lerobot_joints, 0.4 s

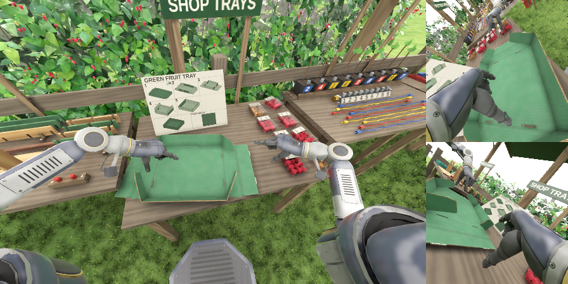R joints 85 37 -64 88 108 -80 -73, 457 -264 97, 33 55 -77, 40 65 64, 72, tips 15 -12 123, 15 105 124, 6 44 74, -10 40 66, -21 39 59. L joints 68 83 -95 105 111 -52 -46, 434 160 103, 6 -11 -99, -30 95 -13, 72, tips 15 12 123, 16 -106 124, 6 -44 75, -10 -40 66, -22 -39 60. Torso joints 521. Base. Head -6 49. Camera 110 -8 580, 66 -7 -75, -10 -100 0
{"right_j1.pos": 85.4, "right_j2.pos": 37.0, "right_j3.pos": -64.3, "right_j4.pos": 88.2, "right_j5.pos": 107.9, "right_j6.pos": -79.9, "right_j7.pos": -73.4, "right_grip.pos": 75, "right_thumb_x.pos": 15.1, "right_thumb_y.pos": -12.3, "right_thumb_z.pos": 123.0, "right_index_x.pos": 14.7, "right_index_y.pos": 105.4, "right_index_z.pos": 123.7, "right_middle_x.pos": 6.3, "right_middle_y.pos": 43.5, "right_middle_z.pos": 74.4, "right_ring_x.pos": -10.0, "right_ring_y.pos": 40.1, "right_ring_z.pos": 66.1, "right_little_x.pos": -21.4, "right_little_y.pos": 39.2, "right_little_z.pos": 59.5, "left_j1.pos": 67.7, "left_j2.pos": 83.2, "left_j3.pos": -94.9, "left_j4.pos": 104.8, "left_j5.pos": 111.4, "left_j6.pos": -51.8, "left_j7.pos": -46.3, "left_grip.pos": 75, "left_thumb_x.pos": 15.4, "left_thumb_y.pos": 12.4, "left_thumb_z.pos": 123.0, "left_index_x.pos": 15.7, "left_index_y.pos": -105.6, "left_index_z.pos": 123.7, "left_middle_x.pos": 6.1, "left_middle_y.pos": -43.6, "left_middle_z.pos": 74.6, "left_ring_x.pos": -9.7, "left_ring_y.pos": -40.1, "left_ring_z.pos": 65.7, "left_little_x.pos": -21.6, "left_little_y.pos": -39.0, "left_little_z.pos": 59.9, "t1.pos": 521.1, "forward.pos": 0.0, "left.pos": 0.0, "turn_left.pos": 0.0, "pan.pos": -5.7, "tilt.pos": 48.6}

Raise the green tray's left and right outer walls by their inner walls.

{"right_j1.pos": 85.5, "right_j2.pos": 36.9, "right_j3.pos": -64.4, "right_j4.pos": 88.3, "right_j5.pos": 107.8, "right_j6.pos": -79.9, "right_j7.pos": -73.4, "right_grip.pos": 74, "right_thumb_x.pos": 15.1, "right_thumb_y.pos": -11.8, "right_thumb_z.pos": 122.8, "right_index_x.pos": 14.8, "right_index_y.pos": 105.6, "right_index_z.pos": 123.8, "right_middle_x.pos": 6.3, "right_middle_y.pos": 43.5, "right_middle_z.pos": 74.5, "right_ring_x.pos": -9.8, "right_ring_y.pos": 40.2, "right_ring_z.pos": 66.6, "right_little_x.pos": -21.0, "right_little_y.pos": 39.2, "right_little_z.pos": 59.2, "left_j1.pos": 60.0, "left_j2.pos": 87.8, "left_j3.pos": -97.5, "left_j4.pos": 105.4, "left_j5.pos": 108.8, "left_j6.pos": -52.5, "left_j7.pos": -40.0, "left_grip.pos": 75, "left_thumb_x.pos": 15.6, "left_thumb_y.pos": 12.7, "left_thumb_z.pos": 123.0, "left_index_x.pos": 15.7, "left_index_y.pos": -105.8, "left_index_z.pos": 124.1, "left_middle_x.pos": 6.1, "left_middle_y.pos": -43.7, "left_middle_z.pos": 74.7, "left_ring_x.pos": -9.8, "left_ring_y.pos": -41.0, "left_ring_z.pos": 66.2, "left_little_x.pos": -20.7, "left_little_y.pos": -39.0, "left_little_z.pos": 59.1, "t1.pos": 521.8, "forward.pos": 0.1, "left.pos": 0.0, "turn_left.pos": 0.0, "pan.pos": -5.8, "tilt.pos": 48.6}
